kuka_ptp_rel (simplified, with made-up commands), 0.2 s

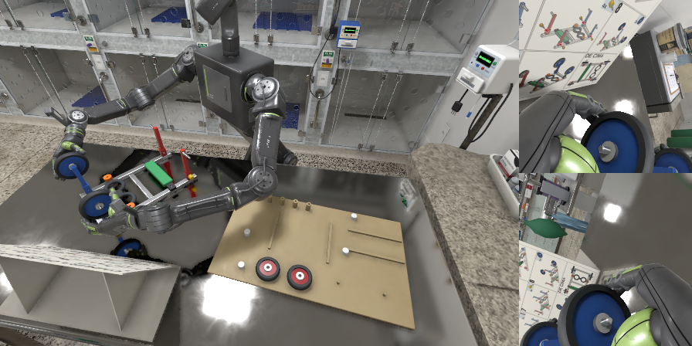R joints 49 33 -36 69 105 -50 55, 640 -124 128, -1 100 0, 87 1 -50, 94, tips 15 -6 124, 24 105 125, 6 102 126, -10 43 56, -22 42 51. L joints 56 38 -50 69 115 -44 53, 641 124 125, -1 -100 -4, -86 -1 50, 93, tips 15 9 123, 24 -100 125, 6 -100 126, -10 -43 55, -22 -42 51. Torso joints 437. Base. Camera 652 793 725, -51 -52 -69, -72 69 1

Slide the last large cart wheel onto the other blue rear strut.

R: GRIP(79.8)
R: SET_thumb({thumb_x 0.1, thumb_y -6.0, thumb_z 0.0})
R: SET_index({index_x -0.3, index_y 1.9, index_z -1.1})
R: SET_middle({middle_x -1.2, middle_y 2.4, middle_z -0.2})
L: GRIP(78.5)
L: SET_thumb({thumb_x -0.7, thumb_y 6.1, thumb_z -0.5})
L: SET_index({index_x 0.1, index_y -3.8, index_z -0.5})
L: SET_middle({middle_x -0.1, middle_y -2.8, middle_z -0.3})
